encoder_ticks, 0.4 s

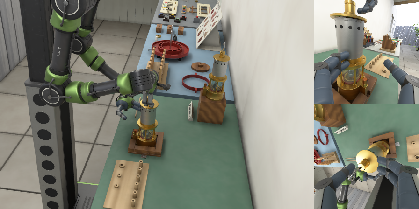R joints 7 -20 134 68 -95 114, 347 -84 1138, 9 46 -88, -17 -87 -47, 47, tips 0 -34 145, 12 31 146, -12 30 146. L joints -8 -26 83 89 -92 -33, 269 -27 996, 49 -87 1, -87 -49 -1, 76, tips 0 47 145, 12 -46 147, -12 -46 146. Torso joints 821. Base. Camera 420 -1333 1901, -3 84 -54, 99 9 8
2126,1820,3571,2823,968,3341,47,0,-34,145,12,31,146,-12,30,146,1959,1757,2996,3056,1000,1669,76,0,47,145,12,-46,147,-12,-46,146,821,0,0,2048

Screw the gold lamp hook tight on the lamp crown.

2088,1853,3567,2790,942,3360,43,0,-30,145,12,30,146,-12,31,146,1959,1758,2991,3058,999,1674,76,0,47,145,12,-46,147,-12,-46,147,821,0,0,2048
